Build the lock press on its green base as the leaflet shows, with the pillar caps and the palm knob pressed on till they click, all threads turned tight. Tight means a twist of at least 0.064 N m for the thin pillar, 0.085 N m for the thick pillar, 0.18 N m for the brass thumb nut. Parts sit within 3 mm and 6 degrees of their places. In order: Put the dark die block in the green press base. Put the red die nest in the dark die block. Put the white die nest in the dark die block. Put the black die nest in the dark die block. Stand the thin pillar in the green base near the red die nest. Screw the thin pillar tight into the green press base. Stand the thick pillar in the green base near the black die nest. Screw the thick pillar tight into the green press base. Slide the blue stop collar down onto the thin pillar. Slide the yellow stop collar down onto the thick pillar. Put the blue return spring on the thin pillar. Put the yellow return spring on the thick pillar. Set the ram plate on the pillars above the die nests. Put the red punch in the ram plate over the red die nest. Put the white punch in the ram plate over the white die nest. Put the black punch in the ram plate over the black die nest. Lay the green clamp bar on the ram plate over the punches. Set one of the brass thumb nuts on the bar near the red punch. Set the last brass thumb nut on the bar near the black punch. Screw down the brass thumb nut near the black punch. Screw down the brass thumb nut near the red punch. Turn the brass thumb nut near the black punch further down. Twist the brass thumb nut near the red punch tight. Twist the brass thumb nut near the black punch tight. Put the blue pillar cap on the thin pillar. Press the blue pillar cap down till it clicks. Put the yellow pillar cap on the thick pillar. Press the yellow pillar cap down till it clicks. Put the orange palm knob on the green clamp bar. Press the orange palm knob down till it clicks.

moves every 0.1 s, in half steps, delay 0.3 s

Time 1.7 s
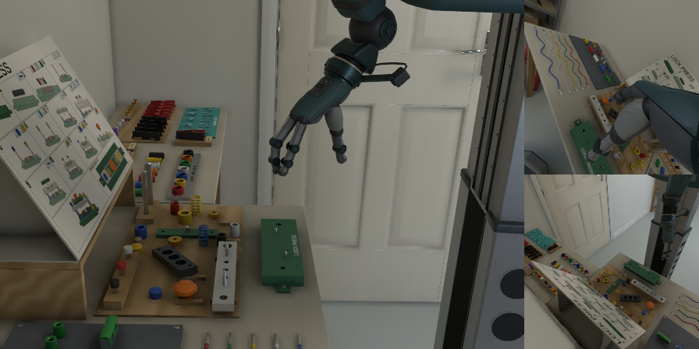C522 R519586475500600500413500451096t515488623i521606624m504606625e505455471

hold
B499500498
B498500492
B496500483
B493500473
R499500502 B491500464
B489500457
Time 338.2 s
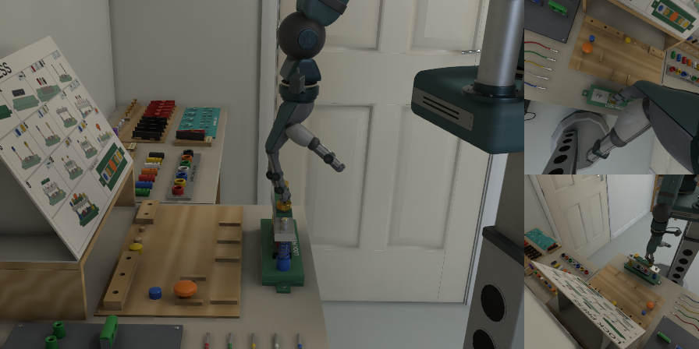C522 R519596480556580478425560529096t515488623i523604625m506606625e562464497

R485500529500386500500
R479498527500384500500
R473500521500384500500
R469500514500382500500
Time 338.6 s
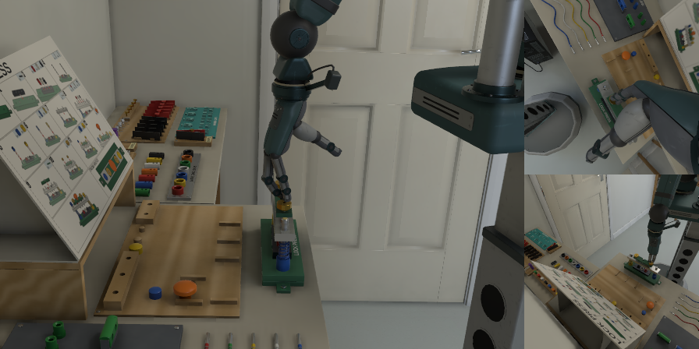C522 R518596489554580526428560465096t515488623i523604625m506606625e561465498

R469500507500382500500
R466500501500382500500
R467500492500380500500
R469500487500380500500
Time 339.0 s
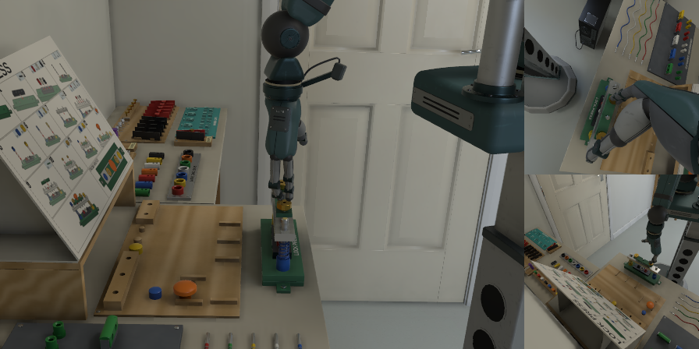C522 R512596495516580558479560423096t515488623i523604625m506606625e559466497

R475500480500380500500
R478500475500380500500
R484502468500380500500
R491506468500388500500
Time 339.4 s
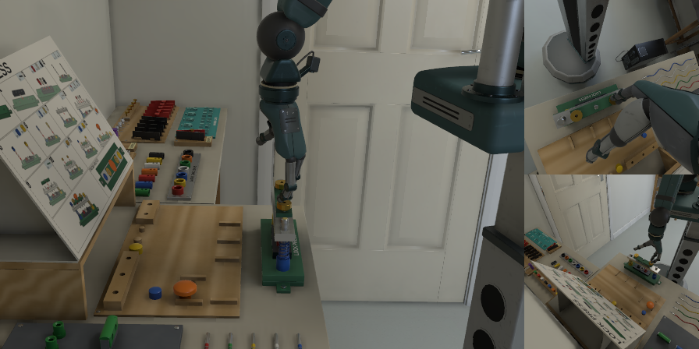C522 R503596493466580550545560434096t515488623i523604625m506606625e558467495

R499508489500458500500
R504506516500550500500
R510506530500606500500
R516504532499622502500m501502500
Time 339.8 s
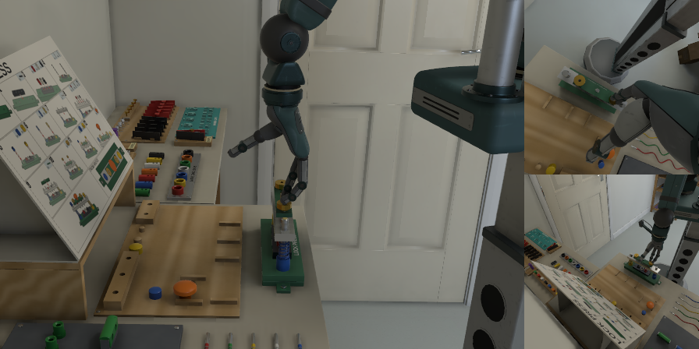C522 R498596485440580507580560491096t515488623i523604625m506606625e559467494

R521504527499624502500m501503500
R526504524500622500500
R530506517500622500500m501503500
R534506512500622500500
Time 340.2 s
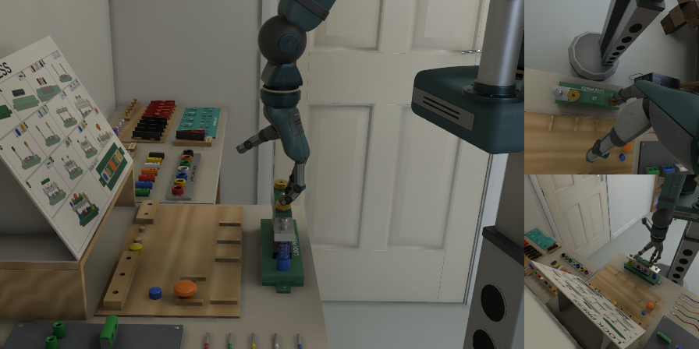C522 R501597491453580537563560450096t515488623i523604625m506604625e558468494

R536506504500622500500
R537506496500622500500
R533506489501620498500m501503501
R530506484499618498500
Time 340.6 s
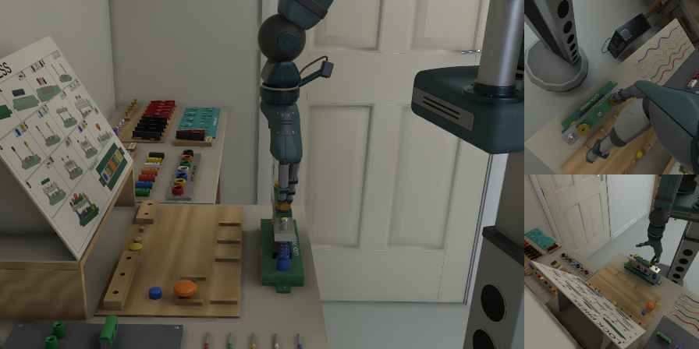C522 R508597495498580560502560420096t515488623i523604625m506606625e558467496

R523506478499618498500
R521506473499618496500
R513506470499616496500
R507506469499616496500
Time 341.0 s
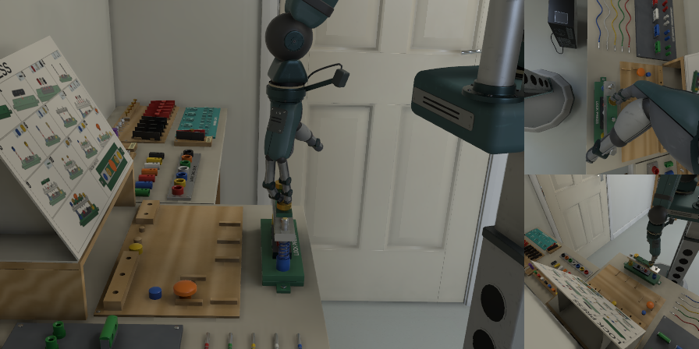C522 R515597492539580545447559440096t515488623i523604625m506606625e560466497

R501506469499614496500
R494506469499614496500
R488506471499614498500m502504499
R483506474499614498500
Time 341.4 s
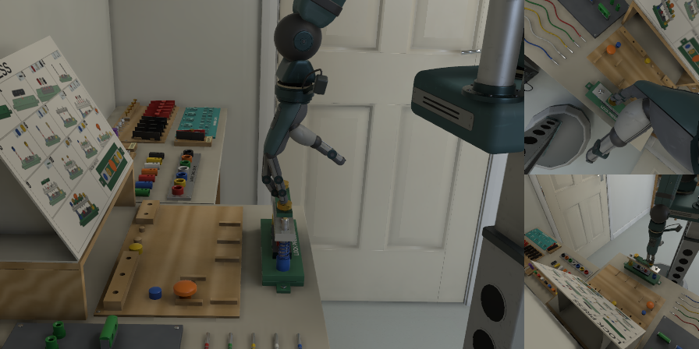C522 R519597484559581495420559507096t515488623i523604625m506605626e561464497

R477506479499614496500
R473506484499614498500
R469508491501614498500
R468506497500614500500m501503501
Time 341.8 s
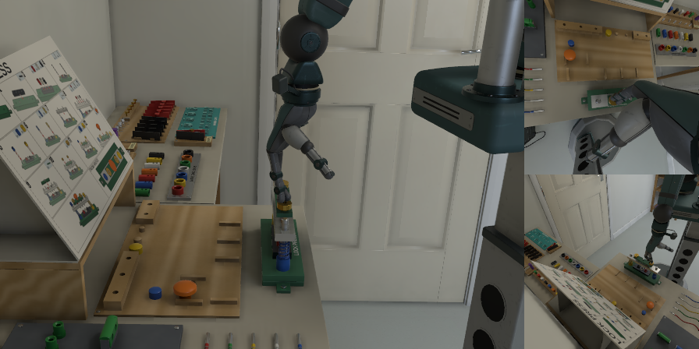C522 R515597476536580453450560562096t515488623i523604625m506607625e562464496

R468506503500614500500
R468506509500616500500m500503501
R472506517499618502500
R475502522499616502500
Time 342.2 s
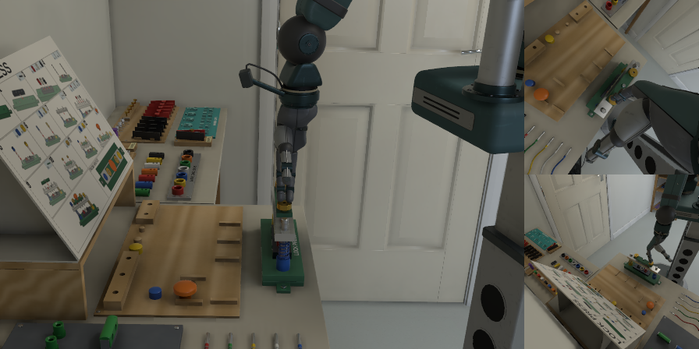C522 R507597474491580440512560579096t515488623i523604625m507607625e561465494

R483502516499582502500
R492504506499536502500m499503500
R498504501m499502500
hold
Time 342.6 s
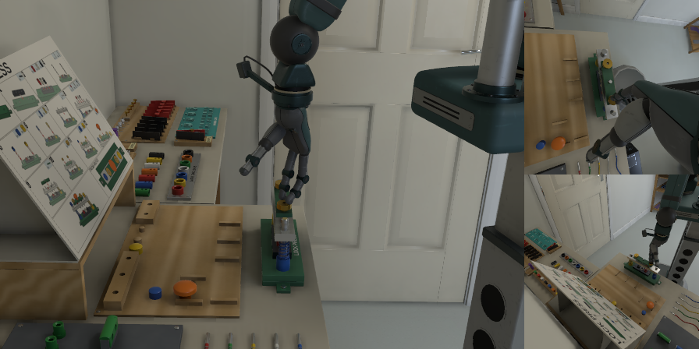C522 R500596479451580466566559545096t515488623i523604625m507607626e560466493

Rm499501499
R499504498499496502500
R505500489499460502500m498501499
R514494479499416502500m498501500
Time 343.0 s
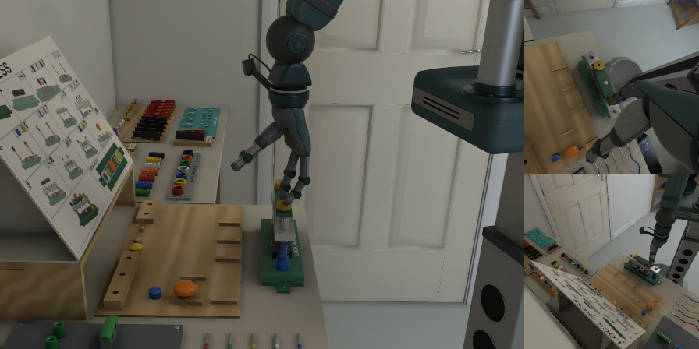C522 R499596480447581474573559535096t515488623i523604625m507608626e560467493

R523494480499392502500m499500500
R528498483499386502500m501498500
R531500488500386500500
R531500494500386500500
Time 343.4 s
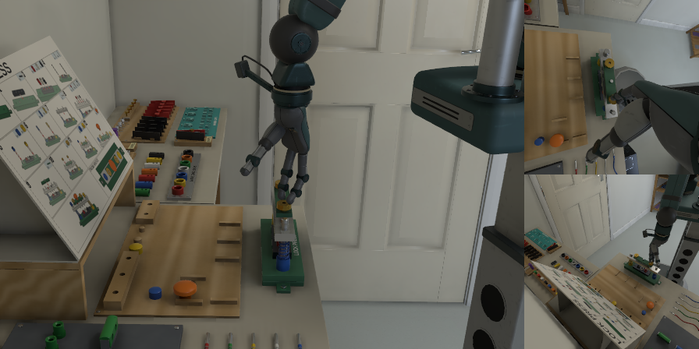C522 R502596476461580455553560560096t515488623i523604625m505608625e561466493

R533500501500388500500
R533500508500390500500
R529500515500390500500
R525500520500388500500
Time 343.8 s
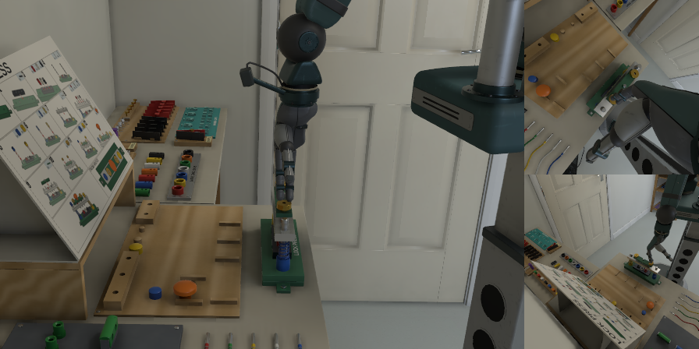C522 R510596474507580440491560579096t515488623i523604625m506607625e562464494

R522500525500388500500
R517500528500390500500
R509500532500388500500
R503500532500388500500
